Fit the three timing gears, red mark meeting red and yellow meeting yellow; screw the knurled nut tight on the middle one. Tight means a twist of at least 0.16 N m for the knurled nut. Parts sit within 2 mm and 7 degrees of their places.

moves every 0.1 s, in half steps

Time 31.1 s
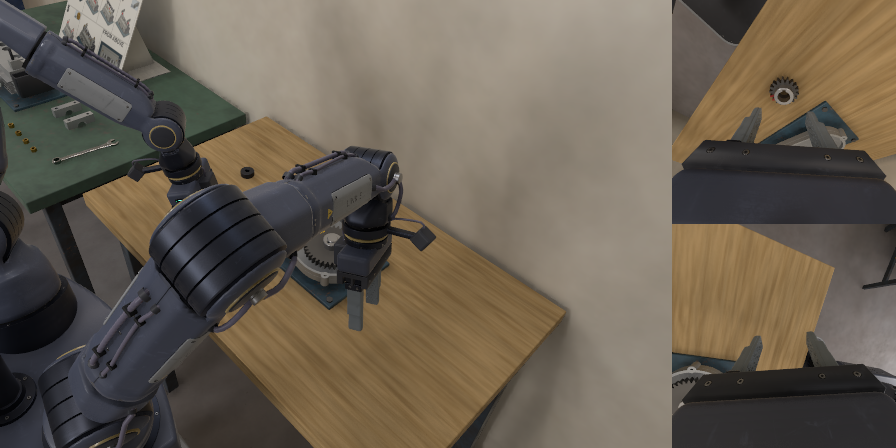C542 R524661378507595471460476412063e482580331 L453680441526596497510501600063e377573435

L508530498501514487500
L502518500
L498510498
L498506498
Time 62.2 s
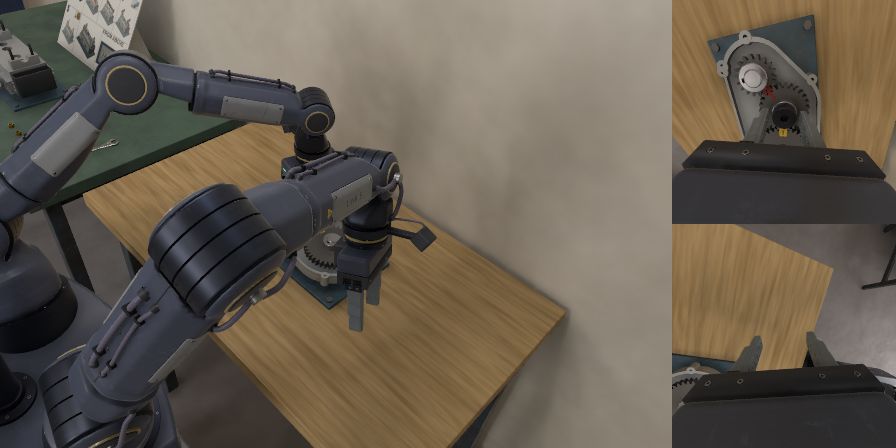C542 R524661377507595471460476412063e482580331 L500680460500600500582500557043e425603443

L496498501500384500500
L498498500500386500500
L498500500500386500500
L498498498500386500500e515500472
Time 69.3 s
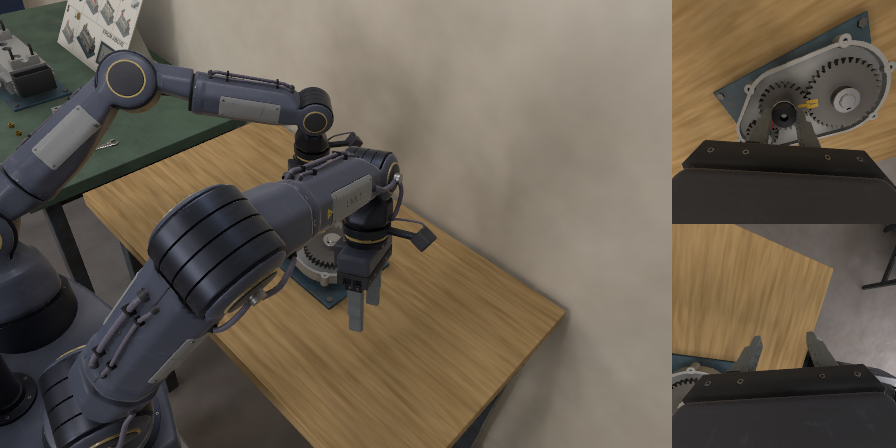C542 R524661377507595471460476412063e482580331 L500680460500600500525500403033e423608451

hold
hold
hold
hold
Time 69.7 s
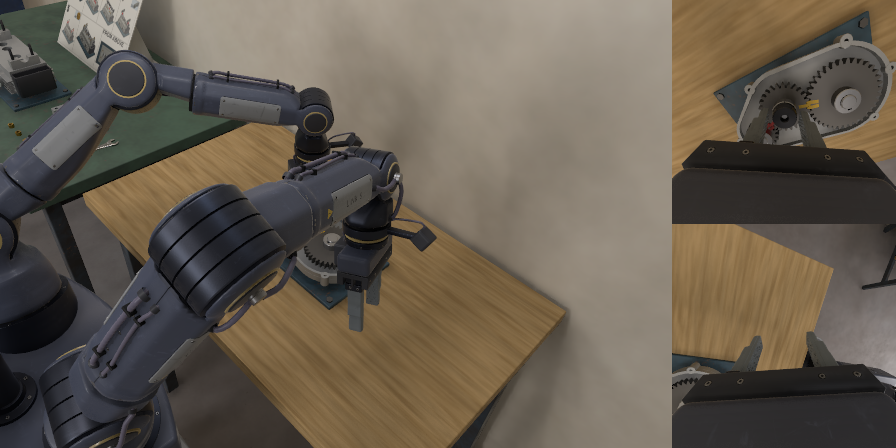C542 R524661377507595471460476412063e482580331 L500680460500600500525500403043e423608451

L496496499500492500500
L496496499500452500500
L498498498500410500500
L498498498500390500500
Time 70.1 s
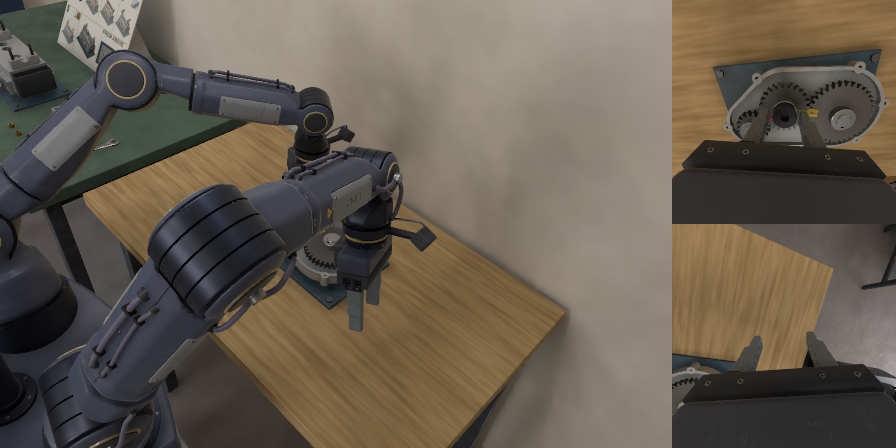C542 R524661377507595471460476412063e482580331 L500680460500600500564500423043e423607450

L498498500502388500500
L498498500502386500500
L498498498500384500500
L498498498500384500500
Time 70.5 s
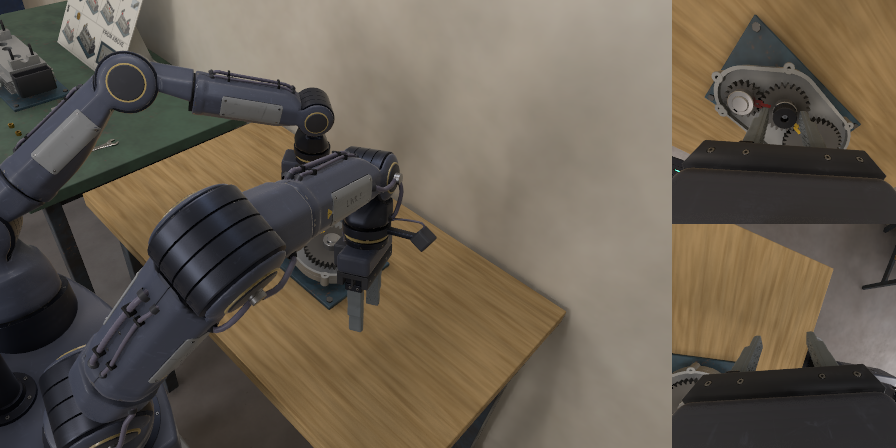C542 R524661377507595471460476412063e482580331 L500680460500600500600500496043e424604446

L498498500500384500500
L498498500500382500500
L496498499500386500500
L496498499502384500500
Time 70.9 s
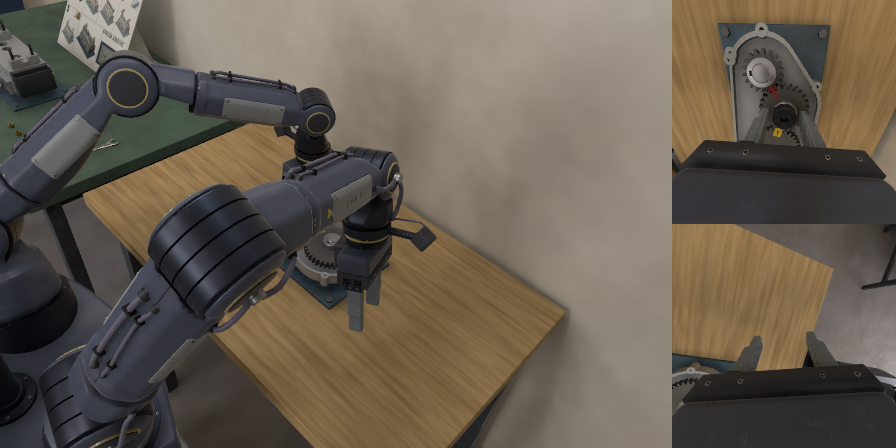C542 R524661377507595471460476412063e482580331 L500680460500600500568500573043e426603442

L498498498502386500500
L498498500500386500500
L498500500500384500500
L496498501500384500500
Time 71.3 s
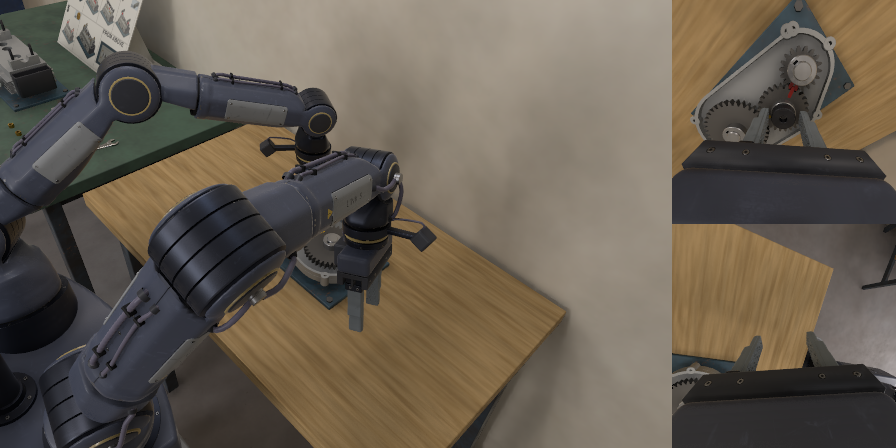C542 R524661377507595471460476412063e482580331 L500680460499600501491499600043e428602437

L498498498500384498500
L496498499500384500500
L496500499500384500500
L498500500500384500500
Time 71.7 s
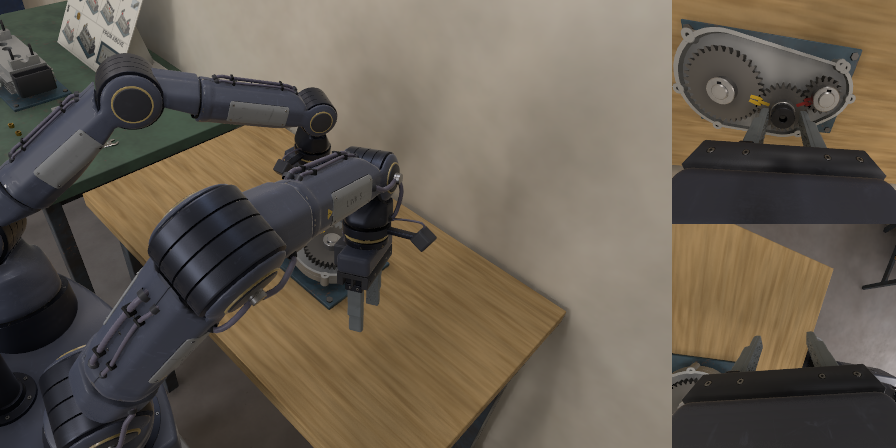C542 R524661377507595471460476412063e482580331 L500680460499600500426499567043e429601433

L498498498500386500500
L498498498500384500500
L498498498500384500500e513504473
L496498501500386500500
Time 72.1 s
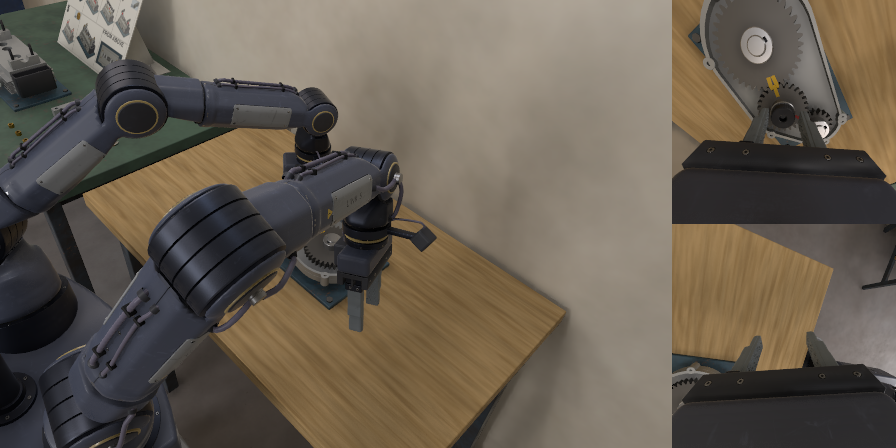C542 R524661377507595471460476412063e482580331 L500680460499600499403499478043e431602428

L498498500500388500500
L498500500500386500500
L498498500502386500500
L496498501502386500500
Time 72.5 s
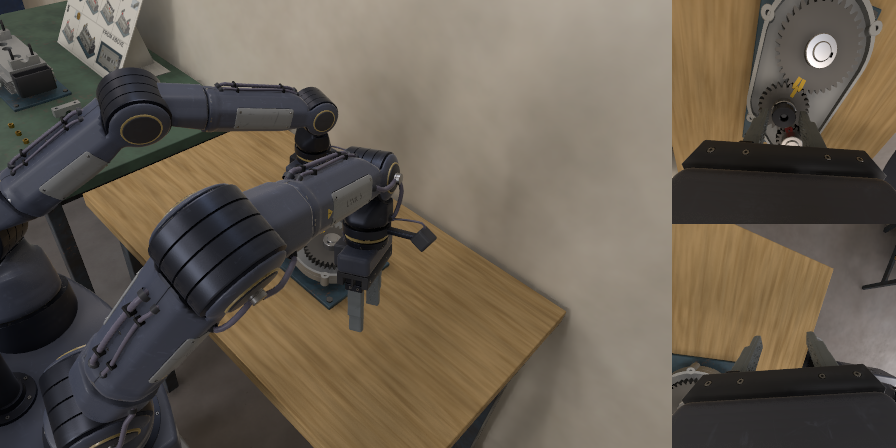C542 R524661377507595471460476412063e482580331 L500680460500600499451499413043e434602423

L498500498500386498500
L498500500500384498500
L498498500500392500500
L496498499500432500500
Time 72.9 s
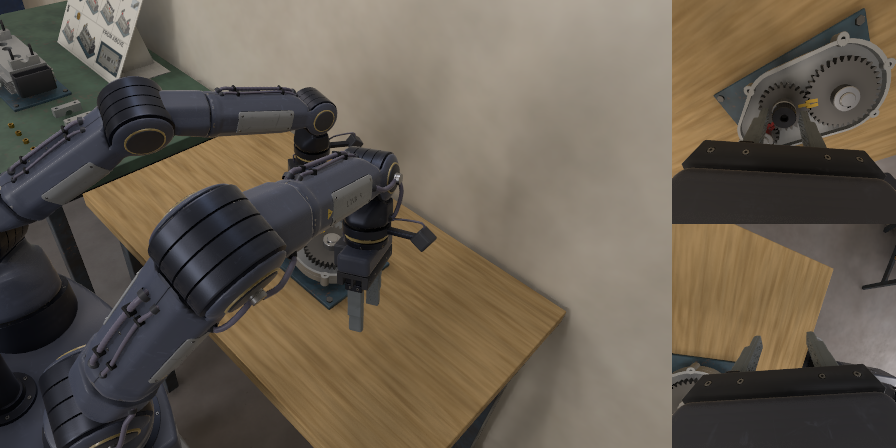C542 R524661377507595471460476412063e482580331 L500680460501600499522499402043e435603419

L496498499500476500500
hold
hold
L498500500500500500460
L498500500500500500460
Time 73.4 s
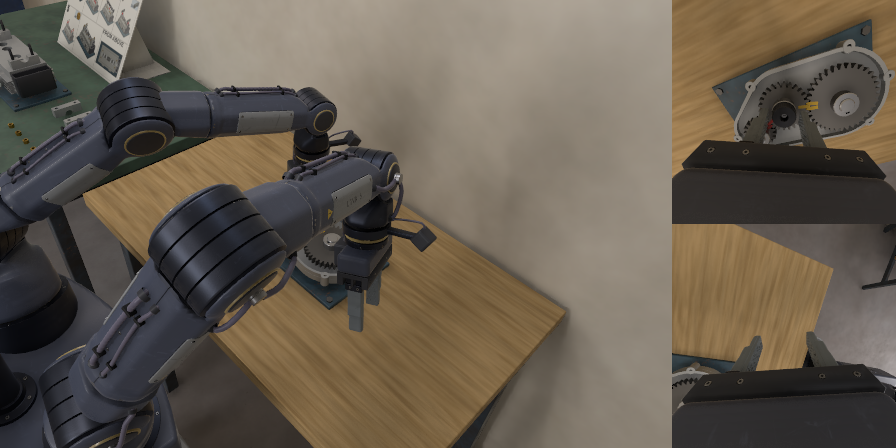C542 R524661377507595471460476412063e482580331 L500680460501600499532499405043e435604418

L496498501500500500460
hold
L496498501500500500466
hold
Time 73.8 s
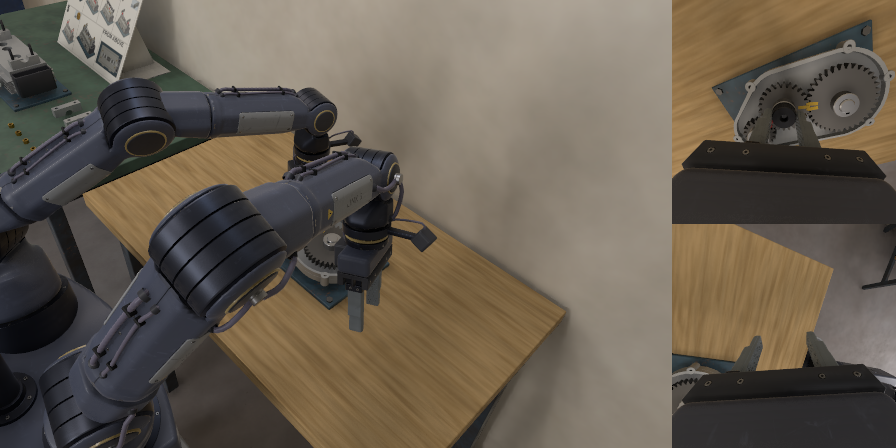C542 R524661377507595471460476412063e482580331 L500680460500600499532499405033e436604418

L496498501502508500500
L496498501502546500500
L496498501500590500500
L496498501500612500500
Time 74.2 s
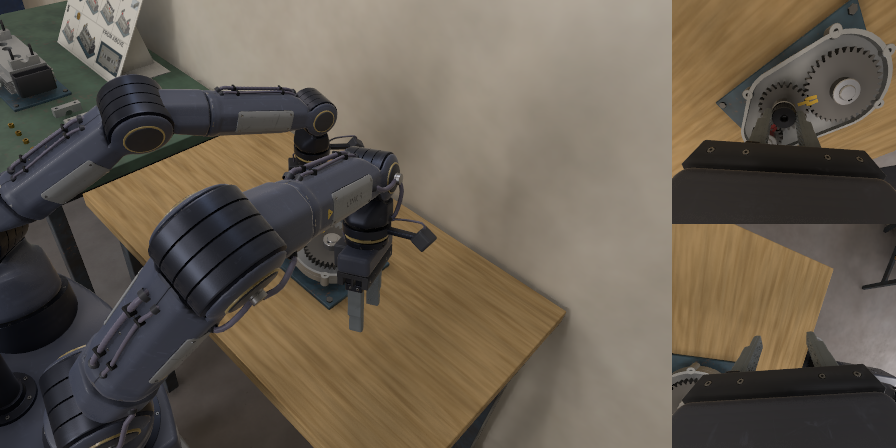C542 R524661377507595471460476412063e482580331 L500680460500600499500499400033e435603420

L496498499500616500500
L496498499500614500500
L496498499500614500500
L496498499500614500500e496502517
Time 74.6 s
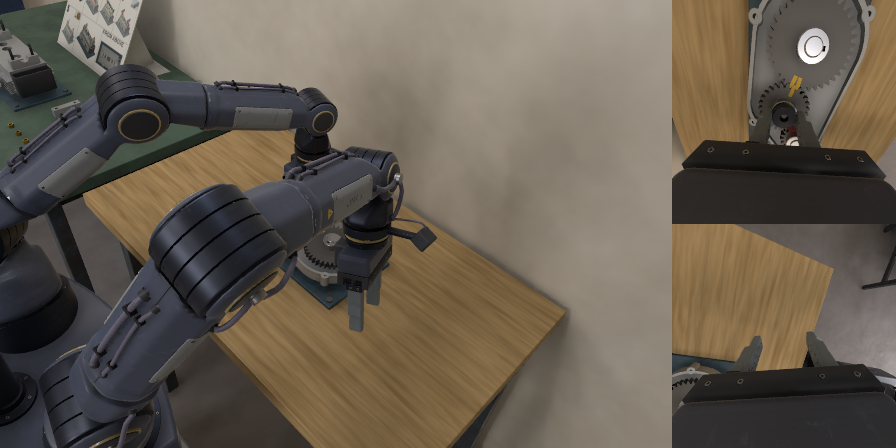C542 R524661377507595471460476412063e482580331 L500680460500600500425500433033e433602425

L496498499500616500500
L496498499500616500500
L496498499500618500500
L496498499500616500500
